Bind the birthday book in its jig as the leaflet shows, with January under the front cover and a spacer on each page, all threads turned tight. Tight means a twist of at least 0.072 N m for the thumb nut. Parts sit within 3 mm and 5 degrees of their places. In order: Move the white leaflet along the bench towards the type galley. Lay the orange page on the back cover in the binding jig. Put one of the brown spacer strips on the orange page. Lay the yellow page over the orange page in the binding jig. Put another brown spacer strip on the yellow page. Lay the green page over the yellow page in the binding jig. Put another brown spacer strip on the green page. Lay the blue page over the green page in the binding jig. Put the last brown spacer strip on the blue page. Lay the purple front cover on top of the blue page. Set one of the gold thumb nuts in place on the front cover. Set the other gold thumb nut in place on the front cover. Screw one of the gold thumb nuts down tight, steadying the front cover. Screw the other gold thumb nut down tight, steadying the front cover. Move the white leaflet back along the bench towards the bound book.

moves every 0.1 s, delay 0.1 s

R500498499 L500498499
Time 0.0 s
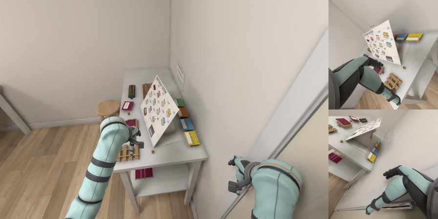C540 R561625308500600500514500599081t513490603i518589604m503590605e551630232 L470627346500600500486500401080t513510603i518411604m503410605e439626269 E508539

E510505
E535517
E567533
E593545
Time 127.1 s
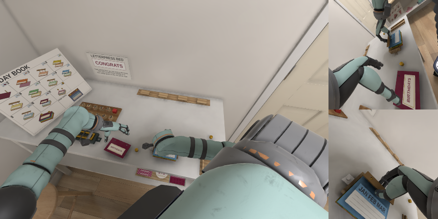C550 R506660330502600499522501598015t513526604i518553605m504553605e574616295 L449649332500600500409500460080t513510603i518411604m503410605e424588255 E460549

R500501500
R500503501t500504499m500499500
Rt500501500i500499500
R501499500t500499500i500501500m500501500
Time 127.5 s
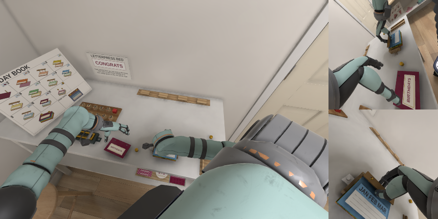C550 R506661331501600499522501598015t513525604i518553605m504553605e574616295 L449649333500600500409500460080t513510603i518411604m503410605e424588255 E460549

Rt500499500i500502500m500502500
R500499499t500498500i500503500m500503500
Rt500499500i500502500m500502500
R500497499 L500498498500499500500
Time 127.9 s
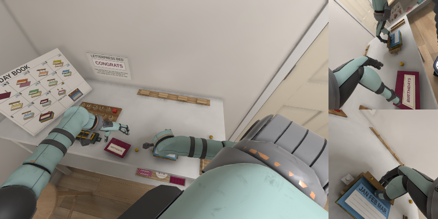C550 R506661331501600499522501598019t513523605i518555605m504555605e574616295 L449649333500600500409500460080t513510603i518411604m503410605e424588255 E460549

R500491499 L499500497501495500500
R500483498501499500500e501499501 L498501497501489500500
R505476498501495500500e509493505 L497502496500481500500
R511473500500490500500e520485510 L495504494500474500500
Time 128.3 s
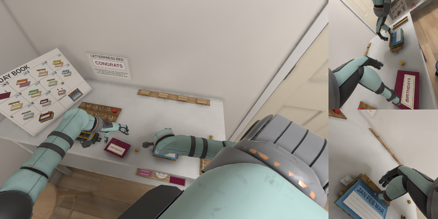C550 R506656331501600500520500598020t513523605i518555605m504556605e576615296 L448650332499600500414500449080t513510603i518411604m503410605e419592250 E460549

R518481501500485501500e534470518 L495505493500470499500
R523491500500482501500e541458522 L496506494500469499500
R519496500500485501500i500501500e532461518 L496513495501472500500
R512498500500490500500 L497520495501478500500
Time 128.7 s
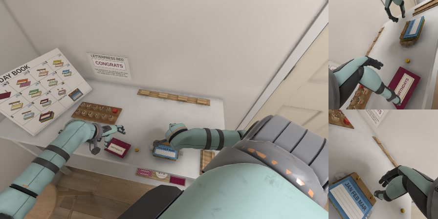C550 R515650332500600500497500600020t513523605i518555605m504556605e591599303 L446653330500600500445500417080t513510603i518411604m503410605e414598242 E460549

R505498500500494500500 L497520496500486500500
R501498499 L498516498
L499509499500499500500
hold
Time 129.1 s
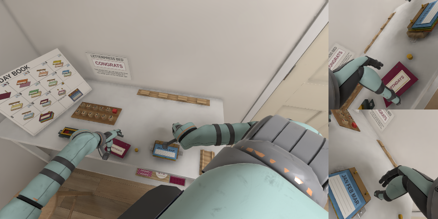C550 R516650332500600500490500599021t513523605i518556605m504556605e593596305 L445662329500600500460500408080t513510603i518411604m503410605e416601240 E460549

hold
hold
hold
R498499499 L498498498500499500500 B500500498
R495499500500499500500 L496498497 B500500495
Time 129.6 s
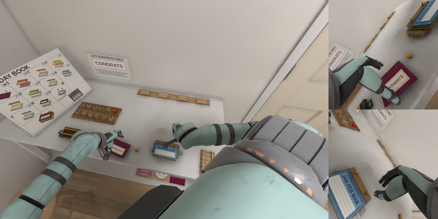C550 R516650332500600500490500600021t513523605i518556605m504556605e593596305 L445662329500600500460500408080t513510603i518411604m503410605e416601240 E460549

R493498500500498500500 L494499496500499500500 B499501492
R492498501500498500500 L493499496500498500500 B499501489
R491498501500498500500 L492498494501497500500 B499501487
R490498501500497500500 L490498494501497500500 B499501485
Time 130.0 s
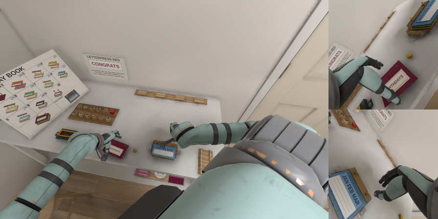C550 R513650333500600499487501599021t513523605i518556605m504556605e590598306 L442662328500600500464500407080t513510603i518411604m503410605e414602238 E460549

R488498502501496500500 L488499494500497500500 B499501483
R486498502501496500500 L488499493500496500500 B499501482
R485498502500496500500 L487499492500496500500 B499502480
R485498501500496500500 L486498491500496500500 B498502479
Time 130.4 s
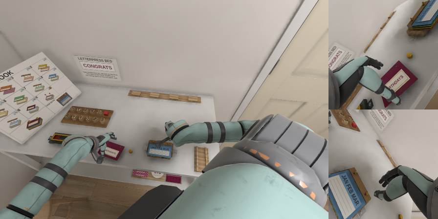C550 R507650334500600500481500598021t513523605i518556605m504556605e586600308 L436662325500600500469500405080t513510603i518411604m503410605e411603234 E460549

R484498501500496500500 L485498490500496500500 B498501478
R484498501500496500500 L486498490500496500500 B498501477
R484499502500496501500 L486499491500495500500 B499502477
R484499501500495501500e488502509 L486499491500495500500 B499502477
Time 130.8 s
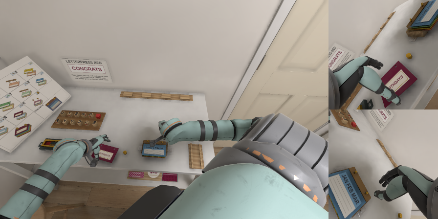C550 R500650336500600500475500597021t513523605i518556605m504556605e581602311 L430662322500600500475500403080t513510603i518411604m503410605e408604230 E460549

R484498500500495500500e488501509 L485499490500496500500 B498502478
R484498501500496500500e487503507 L486499490500496500500 B498502479
R485498500500496500500e488503505 L488498490500496500500 B499502479
R486498499500496500500e489503505 L489499490500496500500 B499501480
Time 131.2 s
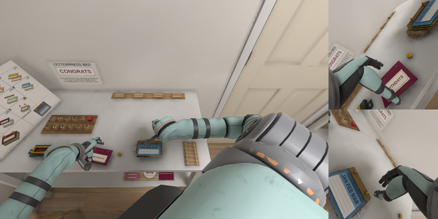C550 R493650336500600500469500595021t513523605i518556605m504556605e576603314 L424662318500600500482500402080t513510603i518411604m503410605e405604225 E460549

R487498500500497500500e490502505 L490498492500497500500 B499501482
R489499500500497500500 L492498493500497500500 B499501485
R491499499501497500500 L492499493500497500500 B499501487
R492498498 L493499493500498500500 B499501489
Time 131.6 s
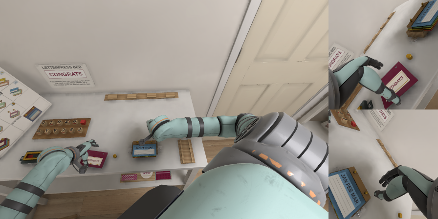C550 R488650336501600500464500593021t513523605i518556605m504556605e572604316 L420662315500600500486500401080t513510603i518411604m503410605e403604221 E460549

R494498499500499501500 L495498495 B499501491
R496498499 L497498496500499500500 B499500493
R498498499500499500500 B500500496
L500499499
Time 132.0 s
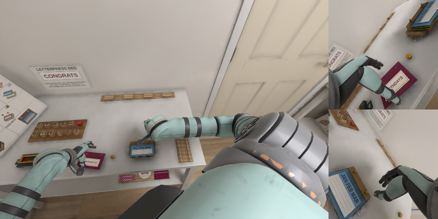C550 R486650336500600500463500593021t513523605i518556605m504556605e570604317 L418662314500600500488500401080t513510603i518411604m503410605e403605220 E460549

hold
hold
hold
hold
hold
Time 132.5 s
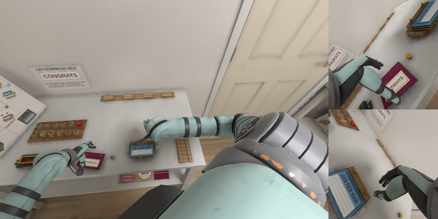C550 R486650336500600500462500593021t513523605i518556605m504556605e570604316 L418662314500600500488500401080t513510603i518411604m503410605e403605220 E460549

R500498499 L500498499
Re499506502 Le497505500
R500497499e499511503 L500497499e494510500
Re499515504 Le493513500
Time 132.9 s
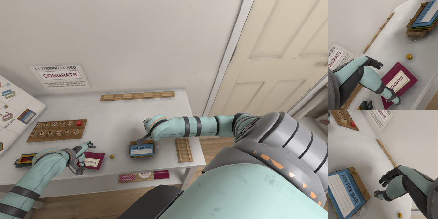C551 R486647336500600500462500593021t513523605i518556605m504556605e570604317 L419659313500600500488500401080t513510603i518411604m503410605e402604219 E460549

Re499515505 Le492513500
Re498517505 Le492514501
Re497518506 Le491515501
R500498499e496518506 Le491515502
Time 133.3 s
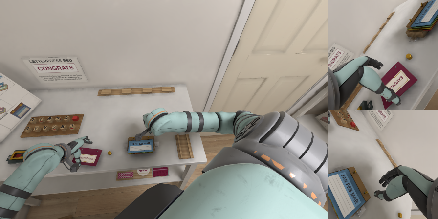C551 R488639334500600500463500593021t513523605i518556605m504556605e571602316 L420652311500600500488500401080t513510603i518411604m503410605e401601217 E460549

Re496518505 Le492514502
Re496516505 L501498499e493513502
Re496514505 L501499499e494511503
R500499499e497511504 L500499499e495508502
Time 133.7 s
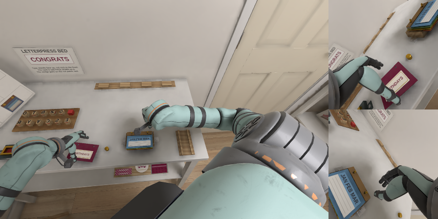C552 R490630332500600500463500593021t513523605i518556605m504556605e572602316 L423642309500600500488500401080t513510603i518411604m503410605e399600215 E460549

Re498507502 L500499499e497505502
hold
hold
hold
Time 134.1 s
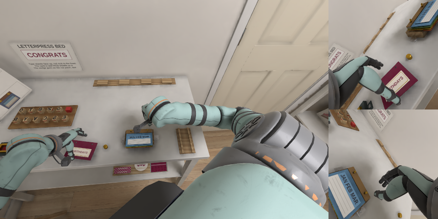C553 R490628331500600500463500593021t513523605i518556605m504556605e572602316 L423640308500600500488500401080t513510603i518411604m503410605e398599215 E460549

hold
hold
R502499500500494500500t500496500i500503500m500504500 L499505498
R503498500500487500500 L498511497500499500500
R506498501500479500500 L499513497
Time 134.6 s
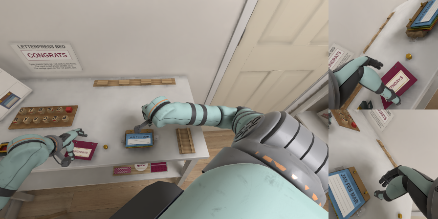C553 R491628331500600500457500590023t513521605i518558605m504557605e575598318 L423642308500600500488500401080t513510603i518411604m503410605e399600214 E460549

R508498502500472500500 L499512498
R509498502500468500500 L499510499
R509499502500467500500 L500507499t500498501i500502501m500503500
R508499502500466500500 L500504499t500492501i500508501m500508500
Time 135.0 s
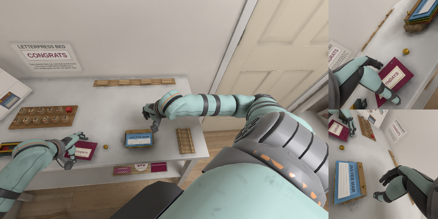C553 R494628332501600500423500564028t513519605i518559605m504560605e588583321 L422648308500600500489500401080t513510603i518411604m503411605e400602214 E460549

R509499502499465500500 L500500498t500489501i500511501m500512500
R510499503499466501500 L500496498t500493500i500505500m500510500
R512499505500467501500 L499493499t500499500i500499500m500505500
R522502513500472500500 L499488499t500495501i500501501m500499500
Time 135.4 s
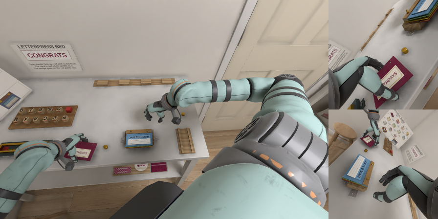C553 R498628334501600500402501517028t513519605i518559605m504560605e592566324 L422648308500600500489500401072t513504604i518419605m503420605e400601214 E460549

R533504522500478500500e510475497 L500484499t500494502i500503501m500499500
R540505527500483501500e512485492 L501482499t500492501i500505500m500501500
R542505529500487501500 L501482499t500494501i500504500m500503500
R542506529500488500500 L501488499
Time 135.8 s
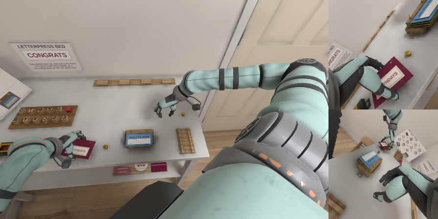C553 R513631344500600500401500486028t513519605i518559605m504560605e597558321 L422641308500600500489500401071t513503605i518419605m503418605e398599214 E460549

R541507528500489499500
R536512524500490499500
R530517519500492500500
R518518511501495500500
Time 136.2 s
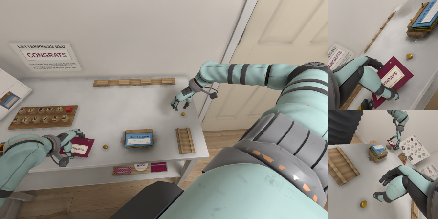C553 R530636356499600499404499471028t513519605i518559605m504560605e598563319 L422639308500600500489500401071t513503605i518419605m503419605e397599214 E460549

R506517503501498499500
R500510499 L499498498
hold
hold
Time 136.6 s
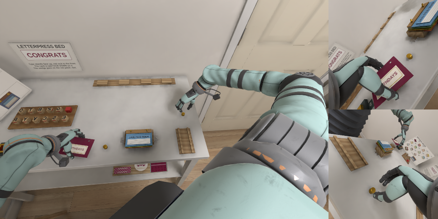C553 R533642358500600500405500469028t513519605i518559605m504560605e597567319 L422639307500600500489500401071t513503605i518419605m503419605e397598214 E460549

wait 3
L500499499
hold
L500499499
hold
hold
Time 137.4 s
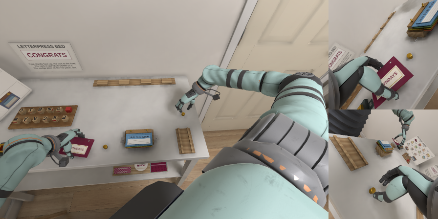C553 R533642358500600500405500469028t513519605i518559605m504560605e598567319 L422639308500600500489500401071t513503605i518419605m503419605e397598214 E460549

L502490500499500498500
L506482501498499497500
L520481503499498498500
L535484506500497499500
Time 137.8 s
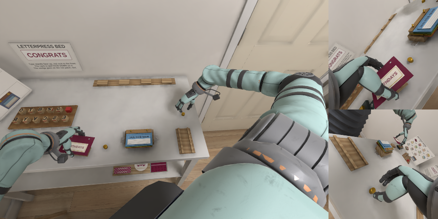C553 R533642358500600500405500469028t513519605i518559605m504560605e598567319 L426634309503600498490498401071t513503605i518419605m503419605e397597217 E460549

L547490509500496499500
L554496510500495500500
L556498511500495500500
L555498511500495500500
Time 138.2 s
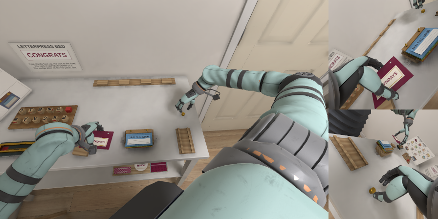C553 R533642358500600500405500469028t513519605i518559605m504560605e597567319 L449632313503600498497498400071t513503605i518419605m503419605e408601228 E460549

L555498510501495500500
L554499510501495500500
L551500509500495500500
L544502508500496500500
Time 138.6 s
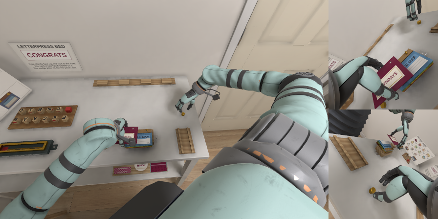C553 R533642358500600500405500469028t513519605i518559605m504560605e597567319 L472632318503600498505497400071t513503605i518419605m503419605e425603239 E460549

L530507505
L514510501501499499500e507497506
R499498498 L504507499e499496504
hold
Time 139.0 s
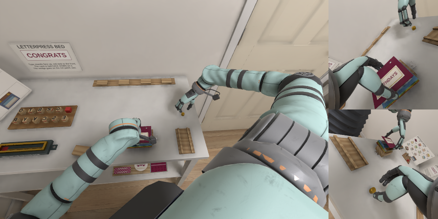C553 R533642358500600500405500469028t513519605i518559605m504560605e597567319 L481636320504600498508498400071t513503605i518419605m503419605e430603242 E460549

hold
Lt499495500
hold
L500499499
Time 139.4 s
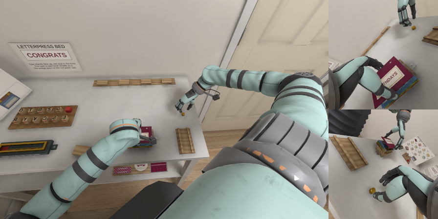C553 R533642358500600500405500469028t513519605i518559605m504560605e597567319 L481636320504600498507498400071t512503604i518419605m503419605e430603242 E460549

L500501498
L500502498
L499503499
L500503499
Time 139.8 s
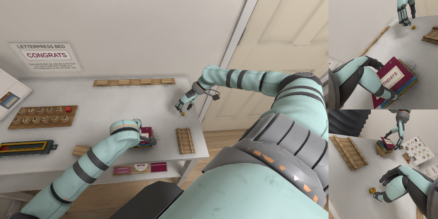C553 R533642358500600500405500469028t513519605i518559605m504560605e597567319 L481638320504600498507498400071t512503604i518419605m503419605e430603242 E460549

L500503499
hold
hold
hold
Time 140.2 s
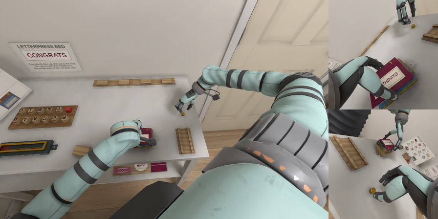C553 R533642358500600500405500469028t513519605i518559605m504560605e597567319 L481639320504600498507498400071t512503604i518419605m503419605e430603242 E460549

L500498498500499500500t501495501
L500498497500497500500
hold
L500499498
L500500498
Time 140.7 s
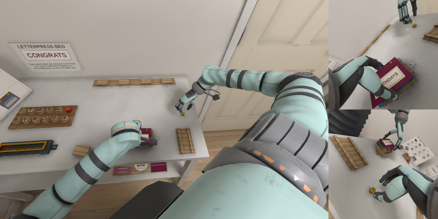C553 R533642358500600500405500469028t513519605i518559605m504560605e597567319 L481639320504600498510498401071t513503604i518419605m503419605e431604242 E460549

L500502499
hold
L500500498
hold
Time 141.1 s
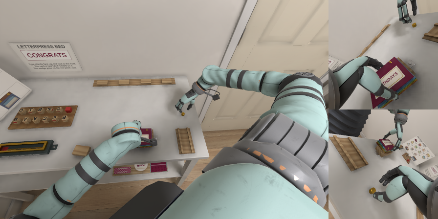C553 R533642358500600500405500469028t513519605i518559605m504560605e597567319 L481640320504600498510498401071t513503604i518419605m503419605e431604241 E460549

hold
hold
R500505498 Lt501492501i499506501
R500512498 Lt501491501m500503500
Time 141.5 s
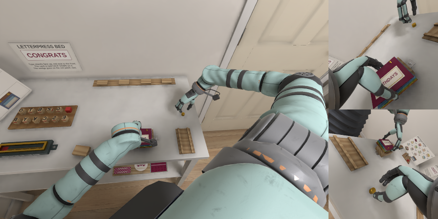C553 R533642358500600500405500469028t513519605i518559605m504560605e597568319 L481640319504600498510498401071t513503604i518419605m503419605e431604241 E460549

R500513499
R500510499
R500508499
R500507499t500504500i500498500m500498500 L499499499t501494501i500505501m500502500
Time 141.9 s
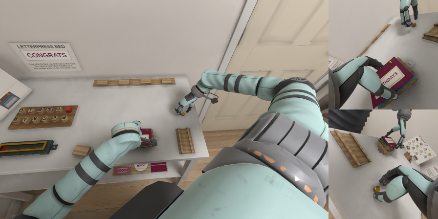C553 R533648358500600500405500469028t513519605i518559605m504560605e596572318 L481640319504600498510498401070t513502604i517419605m503419605e431604241 E460549

Rt500510500i500492500m500492500 Lt500498500i500502500m500501500
Rt500508500m500493500 Lt500501500i500499500m500499500
Rt500506499i500497500m500499500 Lt500501500i500498500m500498500
Rt500502500i500499500m500499500 Lt500502500i500498500m500497500
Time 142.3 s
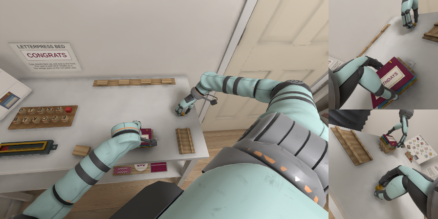C553 R533650358500600500405500469016t513526605i518554605m504554605e595573318 L480640320504600498510498401072t513503604i518419605m503419605e431604241 E460549

Rt500500499i500495500m500495500 Lt500502500i500497500m500497500
Rt500499500i500495500m500495500 Lt500505499i500495499m500494500
Ri500499500m500495500 Lt500506499i500495499m500493500
Rt500504499i499499499m500501499 Li500496499m500495500
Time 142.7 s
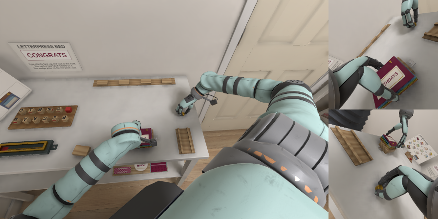C553 R533650358500600500405500469013t513525604i518551606m504551605e595573318 L480640320504600498510498401080t513507604i518414605m503414605e431604241 E460549

R500499498t501510497i499497498m500501499
Rt501509498
Rt501506499i500497499m500499500
L500497499
